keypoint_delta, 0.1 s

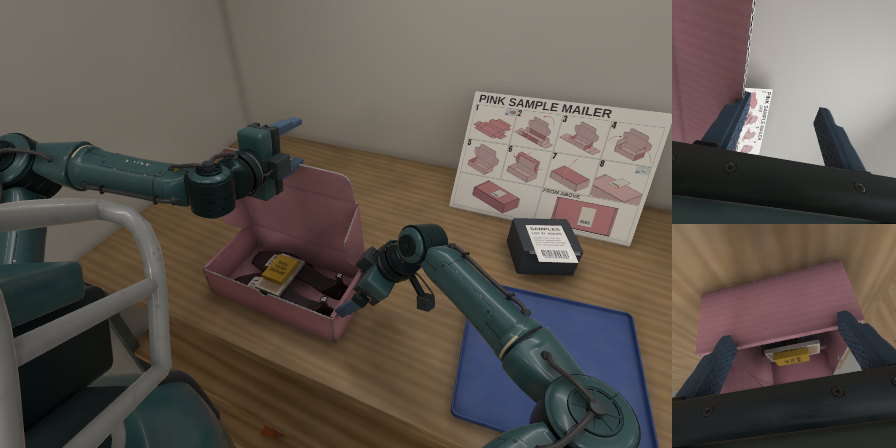R -1 608 521, -52 81 27, -47 -1 -88, 100. L -95 348 640, 47 15 87, 7 -99 14, 63. Base. Camera 695, -4 64 76, 100 6 0

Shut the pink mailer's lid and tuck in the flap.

R498510502505504501502503492 L496526495502503503498514496 B500500500
